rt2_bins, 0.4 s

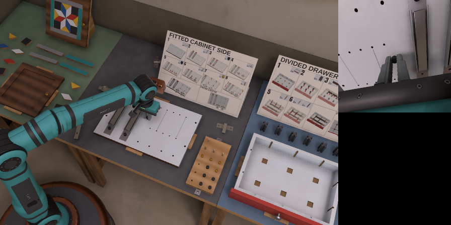R 512 -407 69, 0 0 -100, 20 98 0, 11. Camera -249 -678 1425, 51 11 -85, 21 -98 -1

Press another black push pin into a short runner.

0 180 183 128 128 128 128 254
